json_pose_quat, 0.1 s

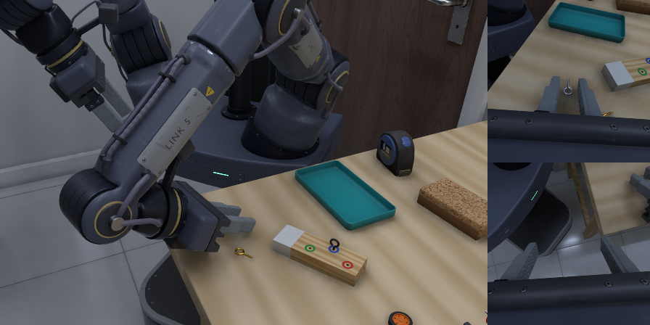R 369 -6 116, -33 38 -87, 75 66 0, 87. L 401 213 18, -77 39 -50, 45 89 0, 25. Camera 867 448 432, -77 -37 -52, -44 90 0
{"right": {"position": [0.369, -0.006, 0.116], "rotation": [0.235, -0.401, -0.879, -0.107], "gripper": 0.087}, "left": {"position": [0.401, 0.213, 0.018], "rotation": [0.487, -0.201, -0.842, -0.116], "gripper": 0.025}}

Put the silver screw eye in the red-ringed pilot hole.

{"left": {"position": [0.400, 0.213, 0.012], "rotation": [0.486, -0.201, -0.843, -0.116]}}
